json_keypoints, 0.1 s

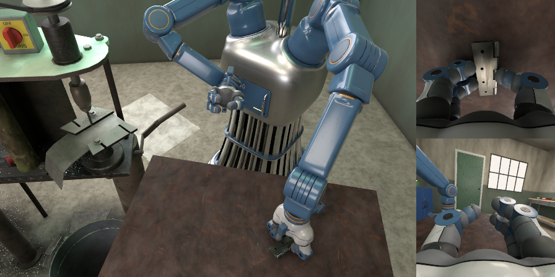R 438 82 209, 78 52 36, 54 -84 6, 14, tips 0 -19 115, 15 18 117, -15 18 117. L 575 407 15, 1 3 -100, 31 95 4, 25, tips 0 25 108, 15 -23 110, -15 -23 110. Camera 1000 496 771, -54 -46 -71, -64 77 0
{"right": {"points": [344.9, 19.7, 165.8, 428.8, 96.3, 208.2, 447.2, 67.3, 210.1], "thumb": [0.0, -19.2, 115.5], "index": [15.3, 17.9, 117.4], "middle": [-15.3, 17.9, 117.4]}, "left": {"points": [573.3, 402.8, 135.1, 582.0, 427.8, 15.9, 568.1, 385.5, 14.3], "thumb": [0.0, 24.6, 108.2], "index": [15.2, -22.6, 109.8], "middle": [-15.2, -22.5, 109.8]}}

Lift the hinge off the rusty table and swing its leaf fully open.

{"right": {"points": [345.2, 19.8, 165.7, 429.0, 96.5, 208.0, 447.5, 67.4, 210.0], "thumb": [0.0, -19.7, 115.8], "index": [15.3, 17.7, 117.7], "middle": [-15.3, 17.7, 117.7]}, "left": {"points": [570.9, 401.9, 133.5, 578.7, 424.5, 14.3, 566.2, 386.6, 12.9], "thumb": [0.0, 21.6, 106.6], "index": [15.2, -20.6, 107.9], "middle": [-15.2, -20.6, 107.9]}}
